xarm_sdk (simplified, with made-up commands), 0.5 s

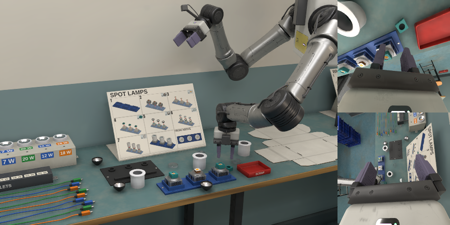R 555 7 493, 63 50 -60, 56 -82 -10, 94. L 375 187 86, 0 0 -100, -99 10 0, 39. Base. Camera 478 1697 746, 8 -95 -31, -100 -8 1
right.set_servo_cartesian([554.8, 7.4, 492.9, -170.7, -52.5, 26.7])
right.set_gripper_position(850)
left.set_servo_cartesian([374.6, 187.3, 86.1, -179.9, 0.0, -96.0])
left.set_gripper_position(351)
base.move(0.0, 0.0, 0.0)

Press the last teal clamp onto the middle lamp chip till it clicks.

right.set_servo_cartesian([554.7, 7.4, 492.8, -170.7, -52.5, 26.7])
left.set_servo_cartesian([364.8, 168.8, 82.0, -179.9, 0.1, -116.9])
base.move(-0.1, -0.1, 0.0)
